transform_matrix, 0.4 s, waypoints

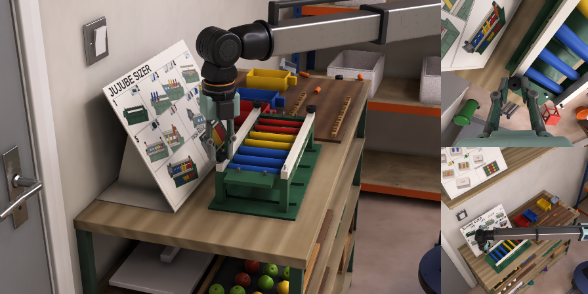R 973 -442 975, 0 0 -100, -78 63 0, 24. Base. Camera 1990 220 1526, -77 -50 -41, -54 84 -1
matrix: -0.628 -0.778 -0.002 0.973 -0.778 0.628 0.003 -0.442 -0.001 0.003 -1.000 0.975; gripper: 0.024
base: 0.000 0.000 0.000

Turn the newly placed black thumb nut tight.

matrix: -0.994 0.107 -0.001 0.973 0.108 0.994 -0.007 -0.443 0.000 -0.007 -1.000 0.975; gripper: 0.000
base: 0.001 0.000 0.000
